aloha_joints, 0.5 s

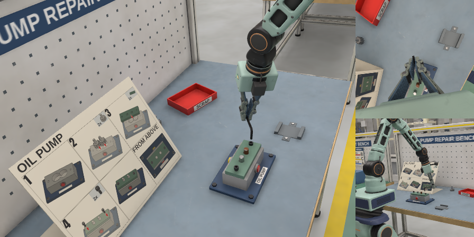R joints 7 22 -9 121 -7 22 48, 478 -155 129, 22 -17 -96, -83 -55 -9, 5. Torso joints 360. Base. Camera 194 620 702, 47 -68 -57, -86 -50 -11
[0.129, 0.379, -0.164, 2.121, -0.117, 0.388, 0.832, 0.03, 0.360, 0.000, 0.000, 0.000]

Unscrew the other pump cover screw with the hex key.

[0.091, 0.404, -0.208, 2.126, -0.132, 0.355, 0.903, 0.00, 0.360, 0.000, 0.000, 0.000]
